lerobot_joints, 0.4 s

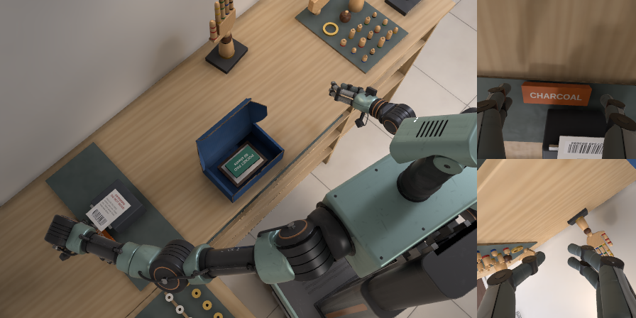R joints -30 11 133 10 -36 -59, 462 -232 144, 91 13 -41, 9 88 47, 34, tips 0 -26 146, 12 25 147, -12 25 147. L joints 34 49 38 46 -88 155, 459 649 47, 3 -14 -99, 98 21 0, 126, tips 0 77 144, 12 -76 145, -12 -77 145. Torso joints 741. Base. Camera -2 433 1402, 32 -19 -93, -53 -85 -1
{"right_j1.pos": -30.5, "right_j2.pos": 11.4, "right_j3.pos": 132.9, "right_j4.pos": 10.1, "right_j5.pos": -35.5, "right_j6.pos": -58.8, "right_grip.pos": 27, "right_thumb_x.pos": 0.0, "right_thumb_y.pos": -26.0, "right_thumb_z.pos": 145.6, "right_index_x.pos": 11.5, "right_index_y.pos": 25.2, "right_index_z.pos": 146.5, "right_middle_x.pos": -11.5, "right_middle_y.pos": 24.8, "right_middle_z.pos": 146.8, "left_j1.pos": 34.0, "left_j2.pos": 48.9, "left_j3.pos": 37.6, "left_j4.pos": 46.2, "left_j5.pos": -88.3, "left_j6.pos": 154.9, "left_grip.pos": 100, "left_thumb_x.pos": 0.0, "left_thumb_y.pos": 77.2, "left_thumb_z.pos": 144.0, "left_index_x.pos": 11.5, "left_index_y.pos": -76.5, "left_index_z.pos": 145.2, "left_middle_x.pos": -11.5, "left_middle_y.pos": -76.9, "left_middle_z.pos": 144.6, "t1.pos": 740.7, "forward.pos": 0.0, "left.pos": 0.0, "turn_left.pos": 0.0}

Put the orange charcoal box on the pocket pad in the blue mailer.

{"right_j1.pos": -30.5, "right_j2.pos": 11.4, "right_j3.pos": 132.9, "right_j4.pos": 10.1, "right_j5.pos": -35.5, "right_j6.pos": -58.8, "right_grip.pos": 27, "right_thumb_x.pos": 0.0, "right_thumb_y.pos": -26.0, "right_thumb_z.pos": 145.6, "right_index_x.pos": 11.5, "right_index_y.pos": 25.5, "right_index_z.pos": 146.6, "right_middle_x.pos": -11.5, "right_middle_y.pos": 25.7, "right_middle_z.pos": 146.5, "left_j1.pos": 33.6, "left_j2.pos": 47.1, "left_j3.pos": 36.2, "left_j4.pos": 45.4, "left_j5.pos": -85.9, "left_j6.pos": 154.9, "left_grip.pos": 100, "left_thumb_x.pos": 0.0, "left_thumb_y.pos": 74.7, "left_thumb_z.pos": 145.9, "left_index_x.pos": 11.5, "left_index_y.pos": -74.5, "left_index_z.pos": 146.5, "left_middle_x.pos": -11.5, "left_middle_y.pos": -73.7, "left_middle_z.pos": 147.0, "t1.pos": 740.7, "forward.pos": -0.1, "left.pos": -0.1, "turn_left.pos": 0.0}
